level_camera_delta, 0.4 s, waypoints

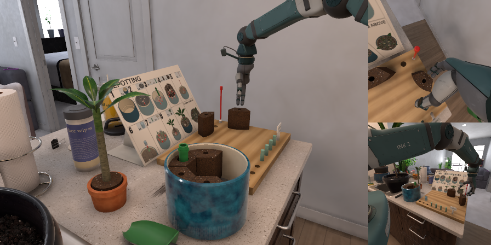R 213 297 1026, -16 80 -58, 22 60 77, 74, tips 15 2 124, 24 91 125, 7 91 125. Base. Camera 1358, -1 36 93, 100 3 0

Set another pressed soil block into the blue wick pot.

R501569502500500500501t500500500i500500500m500499501 B500500500
